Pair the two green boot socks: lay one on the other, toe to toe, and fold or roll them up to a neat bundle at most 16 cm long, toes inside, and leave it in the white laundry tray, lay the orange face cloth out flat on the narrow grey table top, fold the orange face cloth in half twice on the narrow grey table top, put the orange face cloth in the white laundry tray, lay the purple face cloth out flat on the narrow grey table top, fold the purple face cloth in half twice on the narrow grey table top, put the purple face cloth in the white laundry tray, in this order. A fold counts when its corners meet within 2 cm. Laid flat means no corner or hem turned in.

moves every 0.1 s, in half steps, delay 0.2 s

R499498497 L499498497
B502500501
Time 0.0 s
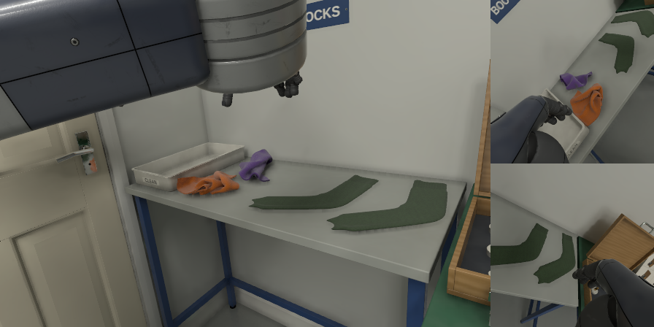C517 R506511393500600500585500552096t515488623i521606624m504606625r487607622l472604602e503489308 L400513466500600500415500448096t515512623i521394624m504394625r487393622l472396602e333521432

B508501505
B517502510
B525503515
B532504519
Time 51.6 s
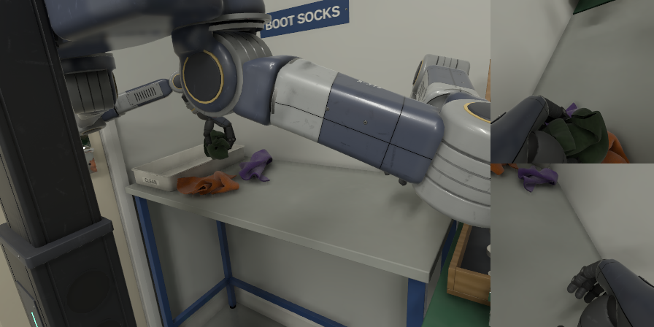C517 R577564417500600500498500600046t515516624i521578625m504577625r487578622l473580609e553525320 L470560500490599494402489486024t515474624i521435625m504435625r487440622l473438609e375523489

L422500547501466506500
L422498547501466506500
L421498549499464504500
L421500549499464504500e469490468
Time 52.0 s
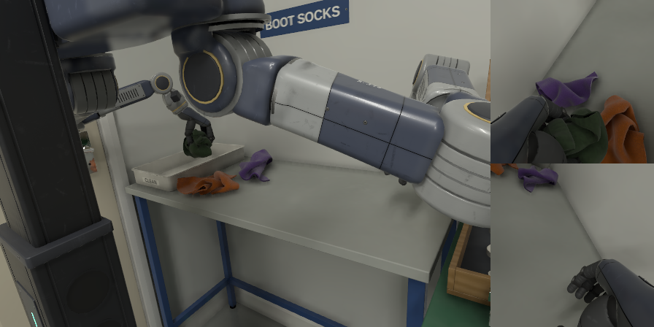C517 R577564417500600501498499600046t515516624i521578625m504577625r487578622l473580609e553525320 L453560511489599491410486460024t515474624i521435625m504435625r487440622l473438609e364522479

L425502546501464506500e473486473
L428504544502466504500e479494474
L434512538502470504500e483504475
L442524534501476503500e488510478
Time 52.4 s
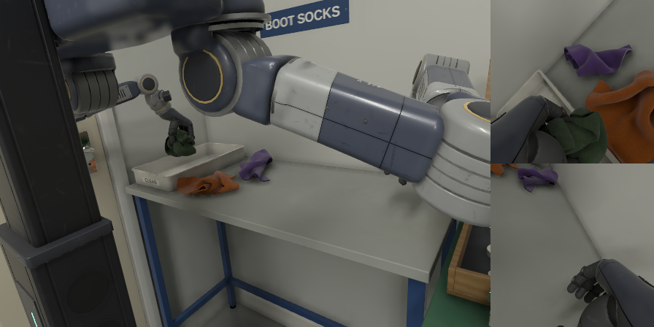C517 R577564417500600500498500600046t515516624i521578625m504577625r487578622l473580609e553525320 L436560522489599488425483436024t515474624i521435625m504435625r487440622l473438609e357521472

L453546529501486503500e493518481
L463562521e499530480
L474562514e502532482
L486556507e503526488
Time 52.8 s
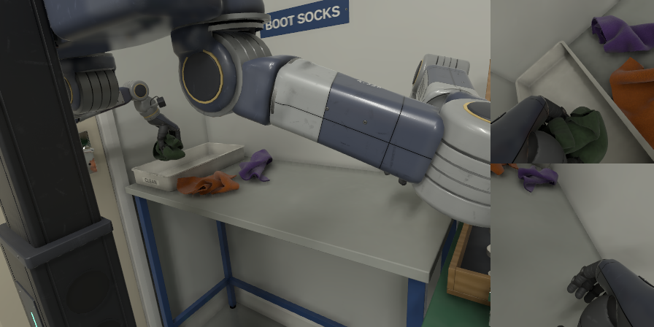C517 R577564417500600500498500600046t515516624i521578625m504577625r487578622l473580609e553525320 L423566530489598486438482424024t515474624i521435625m504435625r487440622l473438609e354523467

L492550502e504522491
L496546499e505522492
L498544499e507520493
L498538499e506518494
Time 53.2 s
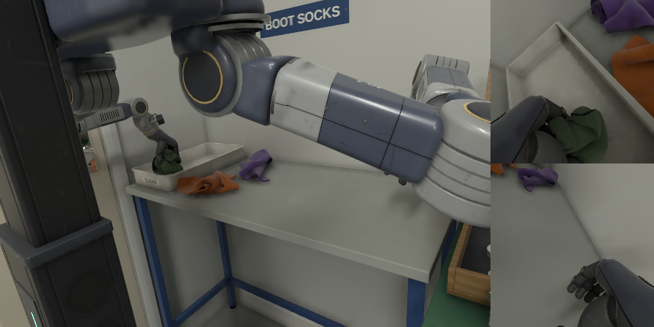C517 R577564417500600500498500600046t515516624i521578625m504577625r487578622l473580609e553525320 L419579532489598486438482424024t515474624i521435625m504435625r487440622l473438609e354529463

L499522497
hold
hold
hold
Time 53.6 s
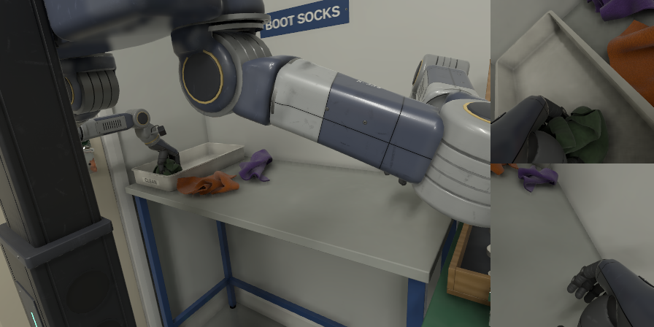C517 R577564417500600500498500600046t515516624i521578625m504577625r487578622l473580609e553525320 L419588532489598486438482424024t515474624i521435625m504435625r487440622l473438609e356533462

hold
hold
L501500498
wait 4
R477498521500502500500t500502500i500499500r500497500l500497500 Lt500501501i500498501m500498501r500498500l500498501
R452496545498504499500t500509499i500496500m500498500e522488524 Lt500509501i501490501m500489501r500488501l500490502
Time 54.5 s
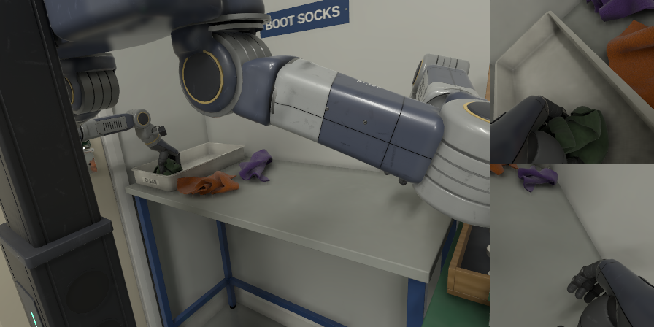C517 R577564417500600500498500600046t515516624i521578625m504577625r487578622l473580609e553525320 L419588532489598487438482424024t515474624i521435625m504435625r487440622l473438609e356533462

R435496563498506499500t500503500i500499500m501500500e531484537 Lt500517501i500481500m500482501r500478501l497477501
R426496569500508500500t501509499i500495499m500497500e533492552 Lt500518500i500481499m500483500r500476499l500478499
R423494574500508500500t500501500i500499500m500500501e537492564 Lm500487499
R423494574500508500500t500497500m500498500e537492574 Lr500492499l502493498
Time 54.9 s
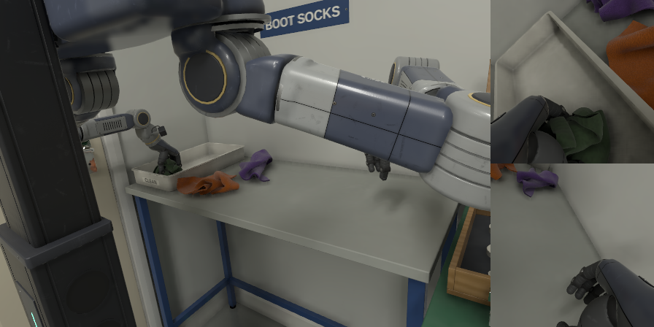C517 R568563426500600500501500600039t515522624i521575625m504576625r488575622l473577609e557523325 L419588532489598487438482424043t515483625i521424626m504424626r487428623l471426612e356533462

R423494571500508500500m500499500e534494587 Li500498500
R423496571500508500500e529498595
R423496574500506500500t500499501e523498603
R423494574500506500500e516500608 L498496499
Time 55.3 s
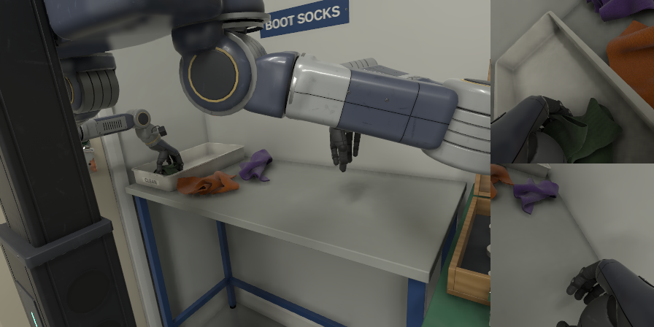C517 R551562443500600499507501600039t515521624i521574625m504575625r488575622l473577609e565521341 L419588532489598487438482424068t515495625i521412625m504411625r487411622l472410609e356533462

R424494572502508501500e505496613 L499490497
R421496573502508501500e494498615 L501482498
R418498578500508500500e483496625 L502468501
R413498582500508500500e470492631 L503456502
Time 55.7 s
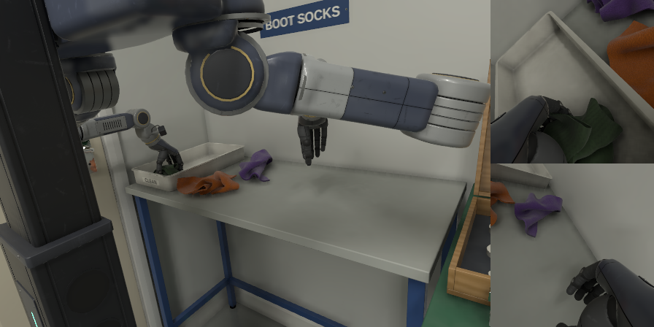C517 R534562460500600498512502599040t515520625i521574625m504574625r488575622l473577609e569520365 L419587532489598487438482424069t515495625i521411625m504411625r487411622l472410609e355533462

R411498585500508500500e455494628 L503448502
R411498585500510500500e442492622 L503444502
R411498583500510500500e433488614 L503442502
R412498584502508501500e422490605 L503442502
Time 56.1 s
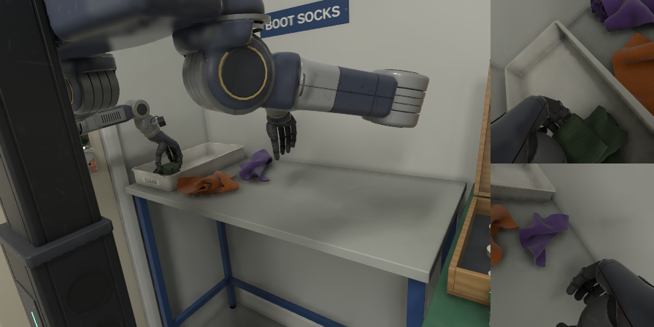C517 R515561478500600498519502598040t515520625i521574625m504574625r488575622l473577609e562519394 L420578533489598487438482424069t515495625i521411625m504411625r487411622l472410609e355529464

R414504585502508501500e416490593 L505444503
R419512584501508498500e408490583 L504448505501500498500
R433522581501506498500e409500567 L501458510506506494500
R446532575502506501500e414504551 L498468513509514489500
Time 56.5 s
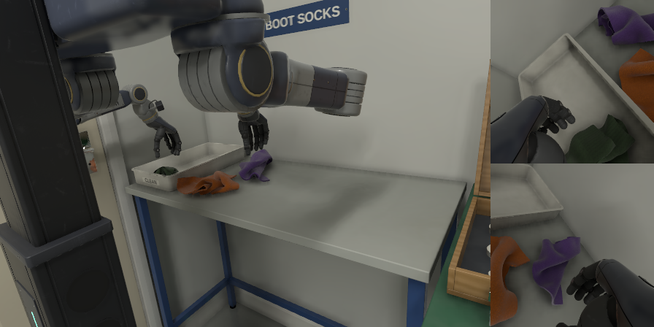C517 R495562498499600497526503597040t515520625i521574625m504574625r488575622l473577609e545516417 L420566535489598487438483424069t515495625i521411625m504411625r487411622l472410609e354522468

R456542572502504501500e415504543 L496476514510516488500
R462546569503504499500 L495480516512516489500
R472542558503504499500 L496484514511514490500
R479534544502504501500 L497488512510512492500
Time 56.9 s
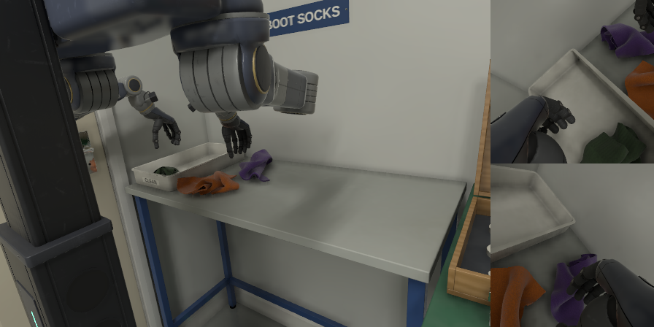C517 R482569516499600496530504595040t515520625i521574625m504574625r488575622l473577609e525516430 L420559538494600493431491428069t515495625i521411625m504411625r487411622l472410609e354522467

R490518522 L499492504
R501506506503500499500 L501496498501502498500
L501496496
hold
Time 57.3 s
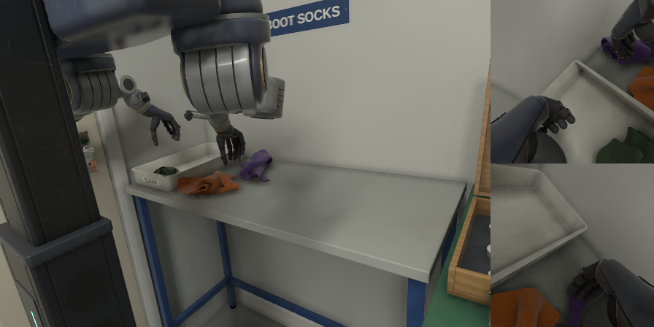C517 R476576526499600496533504594040t515520625i521574625m504574625r488575622l473577609e510518434 L419556541500600500425500434069t515495625i521411625m504411625r487411622l472410609e354524466

L499498497
hold
R498510496
R496530495
